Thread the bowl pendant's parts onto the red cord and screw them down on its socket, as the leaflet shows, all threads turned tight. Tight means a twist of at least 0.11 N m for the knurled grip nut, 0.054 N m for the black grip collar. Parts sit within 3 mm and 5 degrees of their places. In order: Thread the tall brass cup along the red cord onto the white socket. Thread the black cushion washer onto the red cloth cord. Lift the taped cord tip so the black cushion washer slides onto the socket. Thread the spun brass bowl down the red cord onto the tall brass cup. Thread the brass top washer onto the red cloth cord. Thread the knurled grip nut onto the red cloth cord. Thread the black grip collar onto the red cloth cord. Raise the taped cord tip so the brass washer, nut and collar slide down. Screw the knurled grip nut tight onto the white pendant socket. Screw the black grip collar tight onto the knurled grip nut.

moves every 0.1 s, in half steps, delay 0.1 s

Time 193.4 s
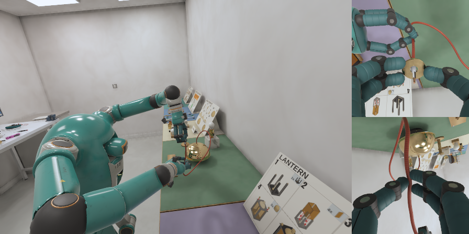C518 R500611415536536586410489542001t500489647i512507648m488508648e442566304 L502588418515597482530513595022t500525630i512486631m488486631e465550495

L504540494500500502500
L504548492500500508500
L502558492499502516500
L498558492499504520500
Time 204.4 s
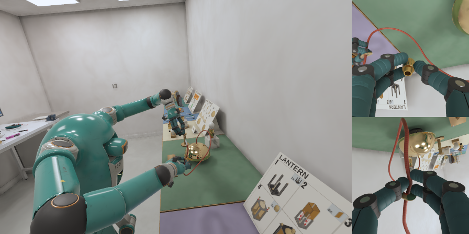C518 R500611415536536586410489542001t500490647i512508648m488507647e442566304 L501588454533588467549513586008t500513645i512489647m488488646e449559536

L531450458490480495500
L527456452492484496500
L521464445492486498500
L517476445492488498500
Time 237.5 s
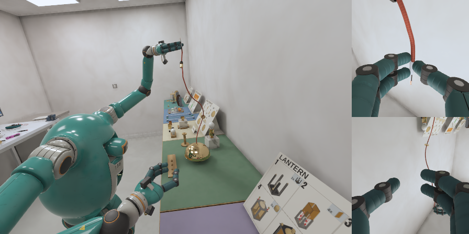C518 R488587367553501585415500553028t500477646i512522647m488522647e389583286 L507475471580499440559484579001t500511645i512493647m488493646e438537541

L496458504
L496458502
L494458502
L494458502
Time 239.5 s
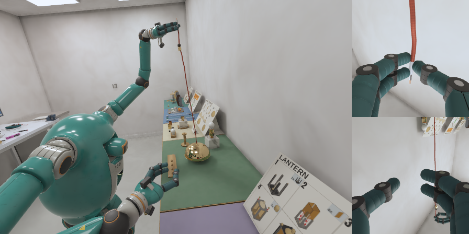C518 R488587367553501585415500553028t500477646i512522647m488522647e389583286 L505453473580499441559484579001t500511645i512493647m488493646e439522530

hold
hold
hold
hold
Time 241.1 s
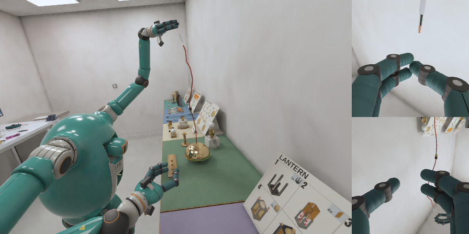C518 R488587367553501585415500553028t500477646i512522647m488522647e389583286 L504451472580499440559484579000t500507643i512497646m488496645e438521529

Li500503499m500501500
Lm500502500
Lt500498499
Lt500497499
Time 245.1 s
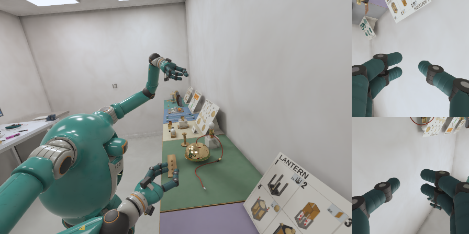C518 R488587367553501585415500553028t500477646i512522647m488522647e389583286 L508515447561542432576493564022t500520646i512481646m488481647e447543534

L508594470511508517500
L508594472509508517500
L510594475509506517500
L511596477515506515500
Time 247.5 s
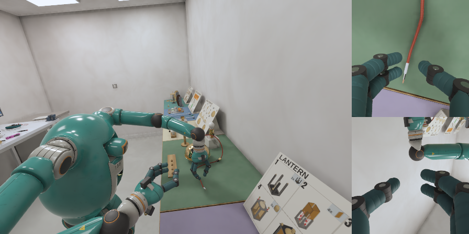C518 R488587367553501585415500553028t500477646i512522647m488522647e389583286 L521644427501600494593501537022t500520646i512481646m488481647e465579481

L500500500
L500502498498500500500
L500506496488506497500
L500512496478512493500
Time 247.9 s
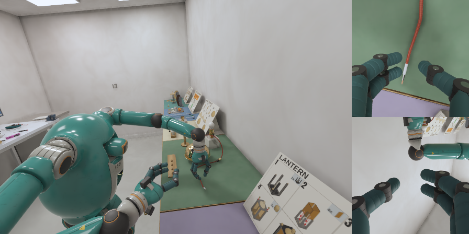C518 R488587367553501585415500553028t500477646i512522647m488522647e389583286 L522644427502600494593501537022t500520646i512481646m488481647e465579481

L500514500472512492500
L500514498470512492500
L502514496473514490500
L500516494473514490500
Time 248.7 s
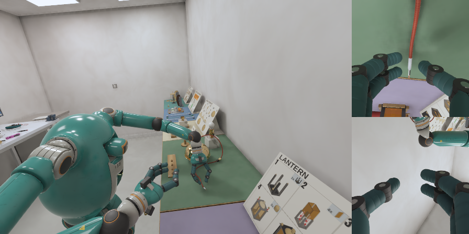C518 R488587367553501585415500553028t500477646i512522647m488522647e389583286 L522651424508589455598500518022t500520646i512481646m488481647e461592500

L501520486
L500508496
hold
hold
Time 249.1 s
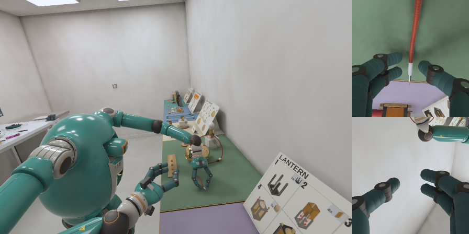C518 R488587367553501585415500553028t500477646i512522647m488522647e389583286 L522655422508588453599500517022t500520646i512481646m488481647e461594497

L500510494
L501516490t500495500i500503500m500504500
L500512492i500504500m500505500
Lt500494500m500505500
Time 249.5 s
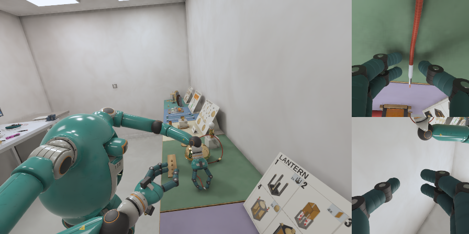C518 R488587367553501585415500553028t500477646i512522647m488522647e389583286 L522657421508588453599500516021t500519646i512481646m488481647e461595496

L502506500t500494500i500503501m500505500
Lt500495500i500504501m500505500
Lt500495500m500505500
Lt500494500i500505500m500505500
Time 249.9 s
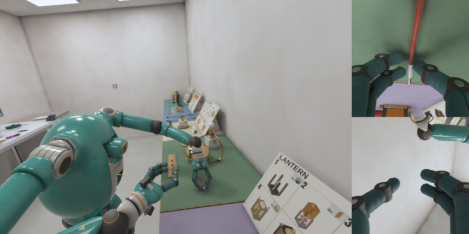C518 R488587367553501585415500553028t500477646i512522647m488522647e389583286 L522657420508588453599500516010t500512646i512483646m488487647e461595495

Lt500494500i500505500m500505500
Lt500499500i500506500m500500499
Lt500501499m500500499
Li500506500
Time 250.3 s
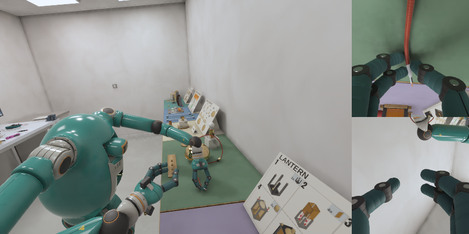C518 R488587367553501585415500553028t500477646i512522647m488522647e389583286 L522656420507588453599500516004t500508647i512484647m488490648e461595495

Li500506500
Li500506500
Li500507499
Li500507499
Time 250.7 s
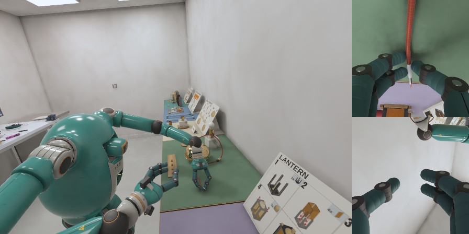C518 R488587367553501585415500553028t500477646i512522647m488522647e389583286 L522656420507588453599501516005t500510646i512486647m488489647e461595495

Li500507499
Li500507499
Li500507499
Li500507499
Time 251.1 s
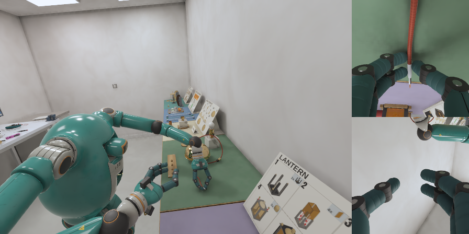C518 R488587367553501585415500553028t500477646i512522647m488522647e389583286 L522656420507588453599500516005t500510646i512488648m488489647e461595495

Li500508499
hold
Li500508499
Li500508499
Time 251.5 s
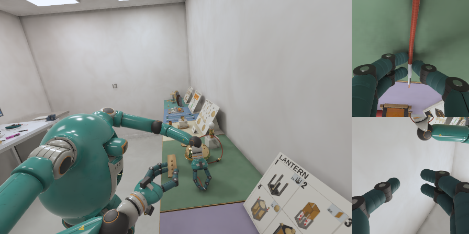C518 R488587367553501585415500553028t500477646i512522647m488522647e389583286 L522656420508588453599500516004t500511646i512490648m488489647e461595495

Li500509499
hold
Lt500497499i500505498m500501500
Lt500494498i500508497m500504499
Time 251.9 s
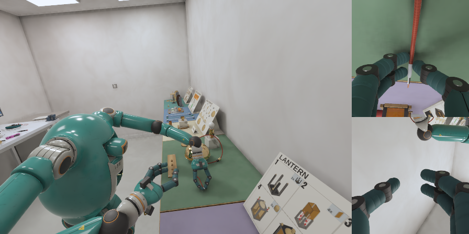C518 R488587367553501585415500553028t500477646i512522647m488522647e389583286 L522656420507588453599500516004t500512646i512491649m488489647e461595495

Lt500491497i500509496m500506498
hold
Lt500492497
Li500510496
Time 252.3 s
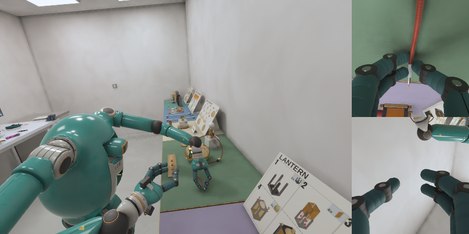C518 R488587367553500585415500553028t500477646i512522647m488522647e389583286 L522656420508588453599500516002t500510646i512491648m488491646e461595495

hold
hold
L504500500
L504488496
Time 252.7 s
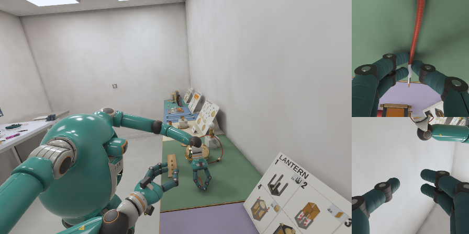C518 R488587367553500585415500553028t500477646i512522647m488522647e389583286 L522656420508588453599500517002t500510646i512491648m488491646e461595495

L502478492
L501468488t500495498i500508497m500503499
L499450478492496496500t500496498i500507497m500502499
L500426466487492491500
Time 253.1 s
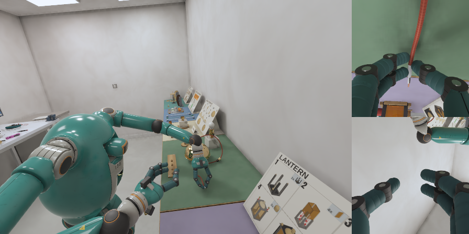C518 R488587367553500585415500553028t500477646i512522647m488522647e389583286 L523652419508588453599500517002t500510646i512491648m488491646e462593495

L500416464485492489500
L498414466485492489500
L496412470485492491500
L496412474486494491500
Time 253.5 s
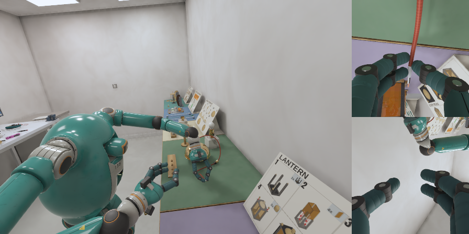C518 R488587367553500585415500553028t500477646i512522647m488522647e389583286 L523634411518581445597494523003t500510646i512491648m488490646e462588499

L497410476486494491500
L495410480486494493500
L495410484488494493500
L495408486488494491500
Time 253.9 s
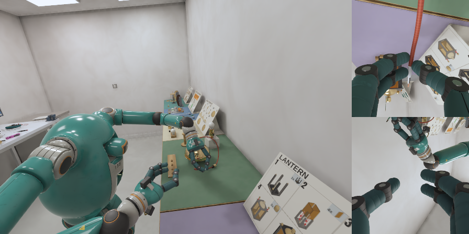C518 R488587367553500585415500553028t500477646i512522647m488522647e389583286 L522614406526574438595491529003t500510646i512491648m488490646e463581502

L495406488488494491500
L494408492488494493500
L494408496488494493500
L494410498488494493500
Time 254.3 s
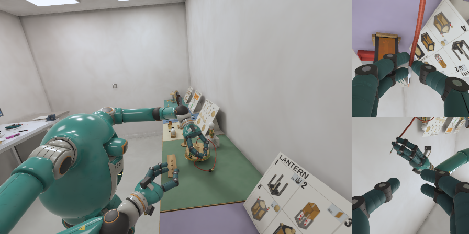C518 R488587367553500585415500553028t500477646i512522647m488522647e389583286 L521594403533567433593488534002t500510646i512491648m488490646e464574504

L492406500488494491500
L494408504490494491500
L494406508490496493500
L493406510490496493500
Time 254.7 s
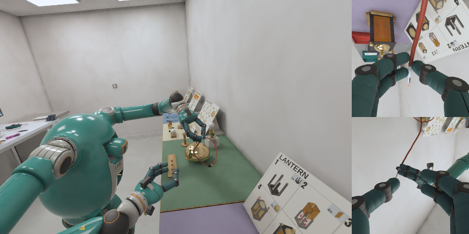C518 R488587367553500585415500553028t500477646i512522647m488522647e389583286 L520573403540559430591486540002t500510646i512491648m488490646e464566506

L491408514490494493500
L491408515490494493500
L493410518490494493500
L493410522488494493500
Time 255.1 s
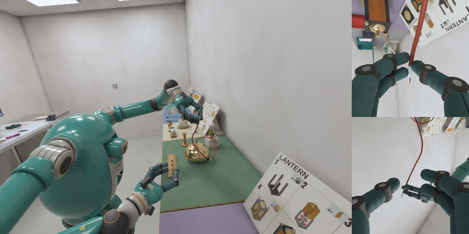C518 R488587367553500585415500553028t500477646i512522647m488522647e389583286 L518552406546551427588484544002t500510646i512491648m488490646e463557508

L492410526488494493500
L492408528490496491500
L490412529490496493500
L492416534490494493500
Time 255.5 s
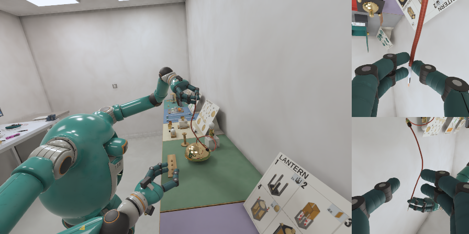C518 R488587367553500585415500553028t500477646i512522647m488522647e389583286 L517532411551543426585483549002t500510646i512491648m488490646e461550511

L492416536490494493500
L492414540490494493500
L491416544492494494500t500495498i500508497m500503499
L491420546492496494500t500494498i500509497m500504499
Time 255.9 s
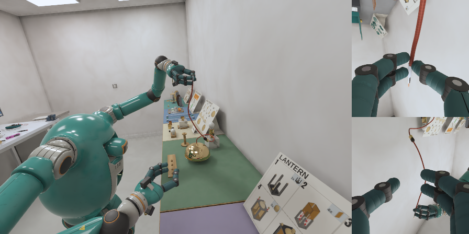C518 R488587367553501585415500553028t500477646i512522647m488522647e389583286 L515513419556535425582483554002t500510646i512491648m488490646e458542514

L491422548490496493500t500493497i500510496
L493422552490494493500m500505498
L493424556490494493500
L493428558490494493500
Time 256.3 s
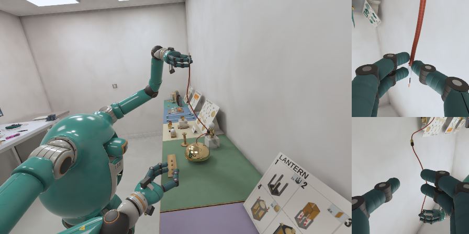C518 R488587367553501585415500553028t500477646i512522647m488522647e389583286 L513496429561527425580483558002t500510645i512491648m488491646e454536517

L492428562492494494500
L492430564492496494500
L492432566490496493500
L494436568490494493500
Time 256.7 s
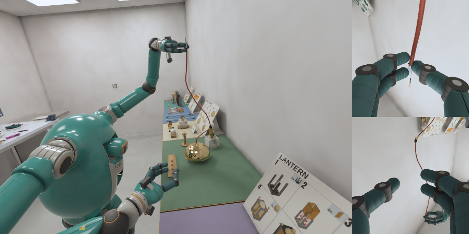C518 R488587367553500585415500553028t500477646i512522647m488522647e389583286 L512480443564519426577483562002t500509645i512491649m488491646e450531521

L492438570492494494500
L492446568492496496500
L495458556494496496500
L498472540496496496500
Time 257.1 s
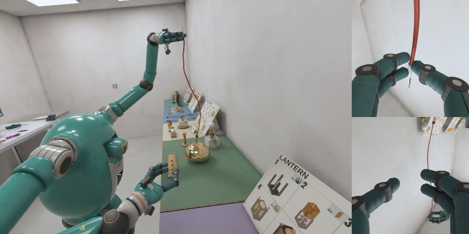C518 R488587367553501585415500553028t500477646i512522647m488522647e389583286 L510466458568511427574484566001t500509645i512491648m488490646e446526524

L498478532496498498500
L498478532496498498500t500496499i500508497m500503499
L498478534496498498500t500497499i500507497
R500500500 L496480532496498498500m500503499
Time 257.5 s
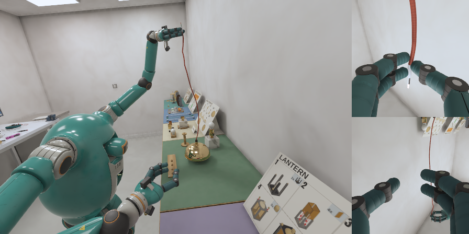C518 R488587367553501585415500553028t500477646i512522647m488522647e389583286 L510460466569508428572485568001t500509645i512491649m488490646e444524525

L497488518
Lt500496499i500508497
Lm500504498
Lt500495498i500509496m500505498
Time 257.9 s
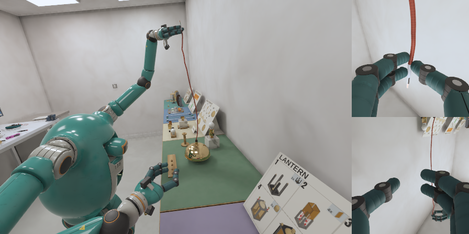C518 R488587367553501585415500553028t500477646i512522647m488522647e389583286 L509457470570506429571485568002t500509645i512491649m488489647e443523526

Lt500494498
Li500510496m500506498
L503520490
L506554470498502502500
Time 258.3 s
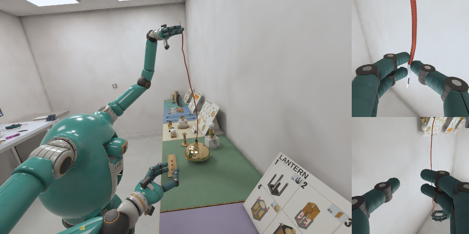C518 R488587367553501585415500553028t500477646i512522647m488522647e389583286 L510457470570506429571485569001t500509645i512491649m488489647e443523526

L508580458496504502500
L509586454496504502500
L507584454496504502500
L507584454496504504500t500496498i500509496m500504498
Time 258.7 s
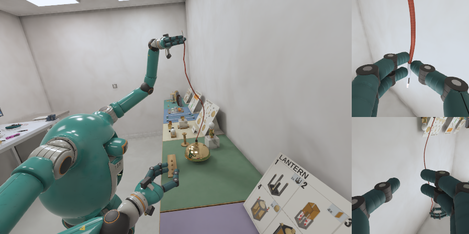C518 R488587367553501585415500553028t500477646i512522647m488522647e389583286 L511472462569505427572487568001t500509645i512491649m488490647e445535531

L509586454t500497499i500508497m500503499
L509588452498504502500
L509586454496504502500
L509586454496504504500
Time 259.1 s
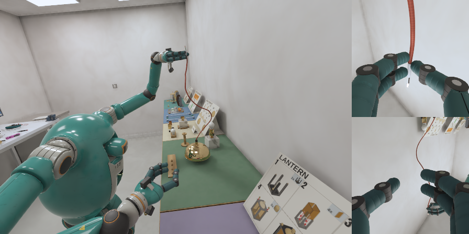C518 R488587367553501585415500553028t500477646i512522647m488522647e389583286 L513491452567504426574491566002t500509645i512491649m488489647e447547535

L507586454496504502500
L507588452496504502500
L509586454498504502500
L507584454498504502500
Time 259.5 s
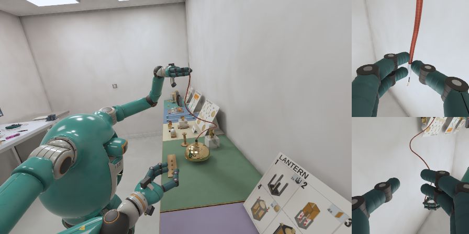C518 R488587367553501585415500553028t500477646i512522647m488522647e389583286 L514510442565502424576494565002t500510646i512491649m488490647e449559536

L505586456496502502500
L503588456496502504500
L501588456496504504500
L498588458496504502500e503566482
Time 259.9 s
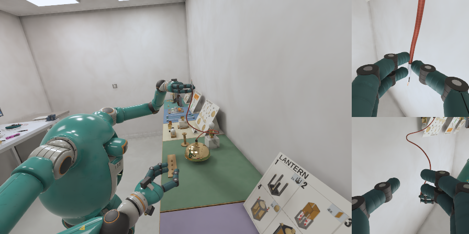C518 R488587367553501585415500553028t500477646i512522647m488522647e389583286 L515529432563501423577498563002t500510646i512492649m488490647e452572533

L496588460504506504500e501546490
L492586461516514507500e500508498
L492586463525520510500
L492584465529522512500
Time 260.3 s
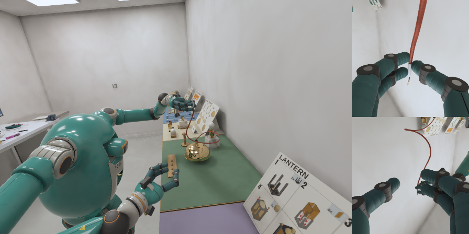C518 R488587367553501585415500553028t500477646i512522647m488522647e389583286 L514549423558506419581498558002t500510646i512492649m488490647e452581530

L490586465529522512500
L486586463529522512500
L484588465527522512500
L482588467527522512500
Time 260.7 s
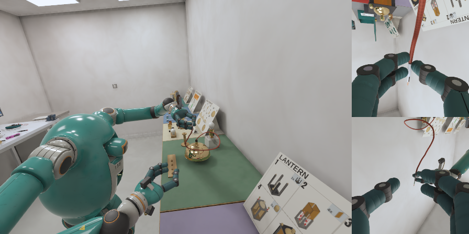C518 R488587367553501585415500553028t500477646i512522647m488522647e389583286 L511568415543529414590494543002t500510646i512492649m488490647e454578528

L482588467529522512500
L482586467529522512500
L482584471529522512500
L481582475527520510500
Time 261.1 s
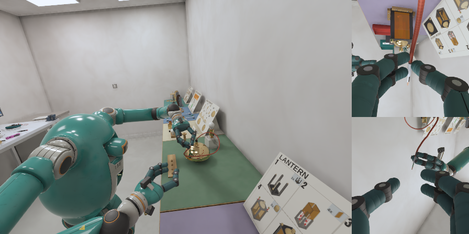C518 R488587367553501585415500553028t500477646i512522647m488522647e389583286 L507588408525549417596495526002t500510646i512492649m488490647e458579520

L479578479527520510500
L477576481529522512500
L477574485528522508500
L477572491526524500500
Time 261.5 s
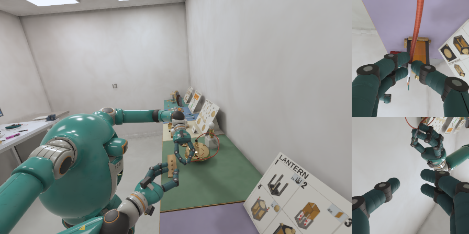C518 R488587367553501585415500553028t500477646i512522647m488522647e389583286 L502605403508567427600499509002t500510646i512491649m488490647e461580511

L476570495524528493500
L474564496523528491500
L474564500522528493500
L472562506522528493500
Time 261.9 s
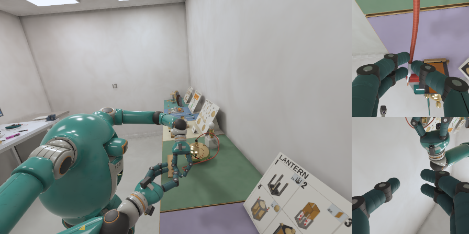C518 R488587367553501585415500553028t500477646i512522647m488522647e389583286 L496621402496580440599496488002t500510646i512491649m488490647e463582503

L471560508523528491500
L471558510523528491500
L471556512522528493500
L469556512522528493500
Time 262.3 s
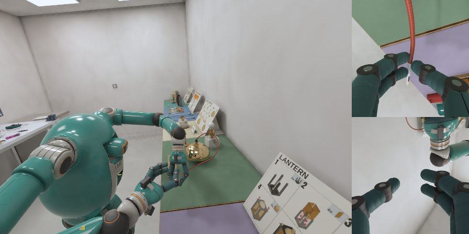C518 R488587367553501585415500553028t500477646i512522647m488522647e389583286 L490635404490589455594494467002t500509645i512491649m488490647e464583498

L469558510525528491500
L469558510525530491500
L471556510522528493500
L471558512522528493500
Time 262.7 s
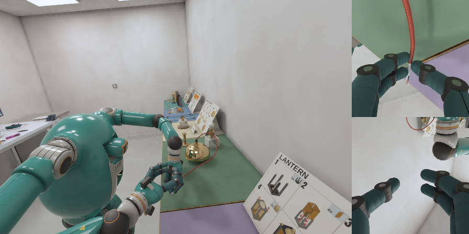C518 R488587367553501585415500553028t500477646i512522647m488522647e389583286 L483648407488596474584496446002t500509645i512491649m488490647e464584493

L475544511518522495500
L488520503508510496500
hold
hold
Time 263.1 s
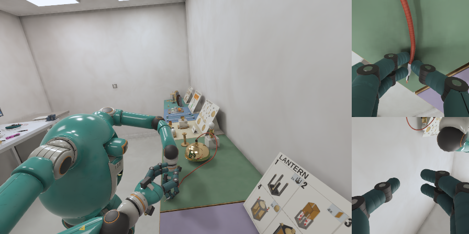C518 R488587367553501585415500553028t500477646i512522647m488522647e389583286 L478657409489599488575500434002t500509645i512491649m488490647e464586488

hold
Lt500497499i500506497
Lt500501499i500501497m500499499
Lt500505500i500496498m500496500
Lt500507500i500494498m500495500
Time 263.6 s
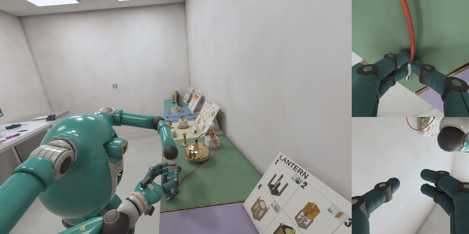C518 R488587367553501585415500553028t500477646i512522647m488522647e389583286 L478657409489599487575500434002t500509645i512491649m488490647e464586488

Lt500506500i500494498m500495500
Li500496500m500497500
Lt500501500i500498500m500499500
hold
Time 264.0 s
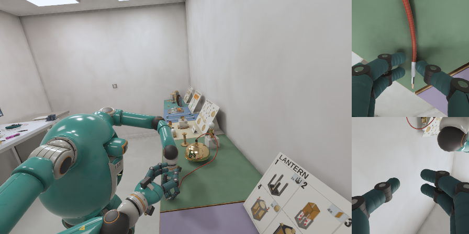C518 R488587367553501585415500553028t500477646i512522647m488522647e389583286 L478657409489599487575500434014t500516645i512486646m488485646e464586488

L502484502t500507500i500493500m500493500
L506456506
L507438512t500506500
L505434518
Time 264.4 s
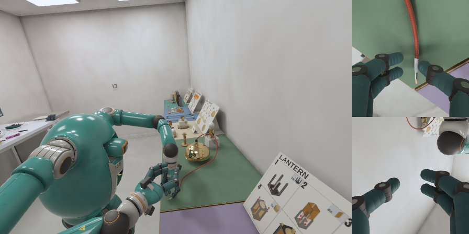C518 R488587367553501585415500553028t500477646i512522647m488522647e389583286 L479652410489599487575500434023t500521645i512481646m488481646e465583489

L502436528502494500500
L502434542506482498500
L499434556508474496500
L496436564510472495500
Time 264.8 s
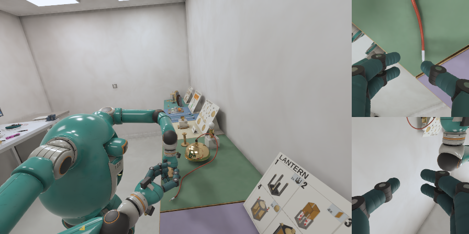C518 R488587367553501585415500553028t500477646i512522647m488522647e389583286 L480638416491599489579500439028t500523645i512478647m488478647e465575495

L496438568510470495500
L498440570510470497500
L500448572510472497500
L504456574510472497500
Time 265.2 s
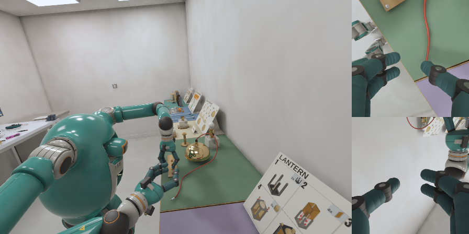C518 R488587367553500585415500553028t500477646i512522647m488522647e389583286 L479624431497600494591500458028t500523645i512478647m488478647e464565508

L507462579508474496500
L509468583504478498500
L511476587502480500500e464478568
L515484589500480502500e460482566
